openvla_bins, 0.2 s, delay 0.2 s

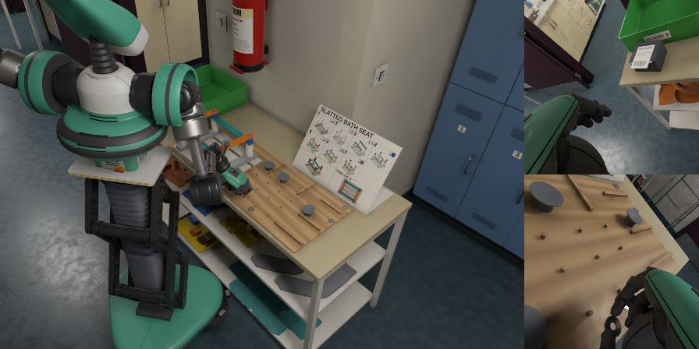R -93 78 1727, -2 77 64, 94 24 -26, 9, tips 18 30 107, 18 63 108, 6 44 67, -10 42 59, -21 40 54. L -768 -309 1719, -1 77 64, -17 63 -76, 96, tips 15 12 123, 21 -106 124, 4 -106 125, -13 -107 122, -28 -104 102. Base. Camera 1220, 2 -76 -65

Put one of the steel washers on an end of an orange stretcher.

129 113 115 128 128 128 0 128 128 128 128 128 128 128 128 128 128 128 128 128 128 128 128 128 128 128 128 128 255 128 128 128 128 128 128 128 128 128 128 128 128 128 128 128 128 128 128
